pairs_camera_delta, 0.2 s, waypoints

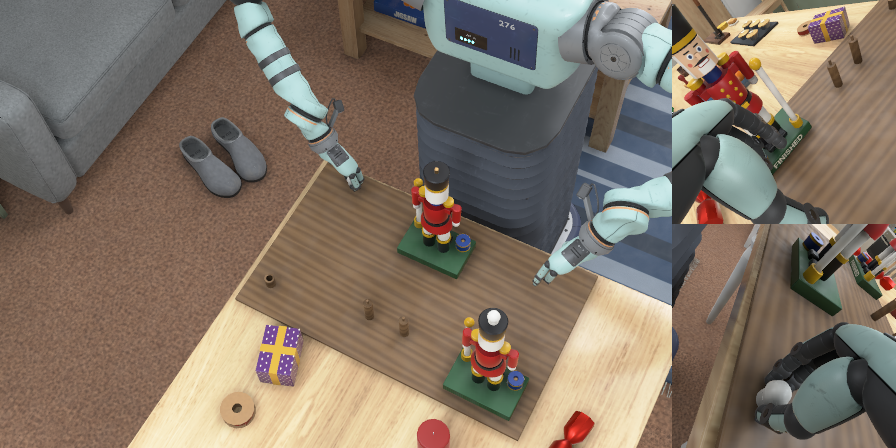R 34 -95 2083, 16 46 87, 60 65 -46, 13, tips 13 24 105, 20 51 105, 5 49 106. L 397 86 1750, -8 33 94, 76 -59 27, 41, tips 12 -3 105, 13 -76 106, 6 -36 62. Base. Camera 1755, -9 -51 -85

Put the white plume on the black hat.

R: position x=-1 y=+0 z=+1 rotation rx=+0.1 ry=+0.0 rz=+0.0 grip=-13 thumb thumb_x=+2 thumb_y=+12 thumb_z=-4 index index_x=-1 index_y=-4 index_z=-2 middle middle_x=+0 middle_y=-4 middle_z=-3 | L: position x=+0 y=+0 z=+0 thumb thumb_x=+0 thumb_y=+0 thumb_z=+0 index index_x=+0 index_y=+0 index_z=+0 middle middle_x=+0 middle_y=+0 middle_z=+0 | base forward=+0 left=+0 turn_left=+0.0
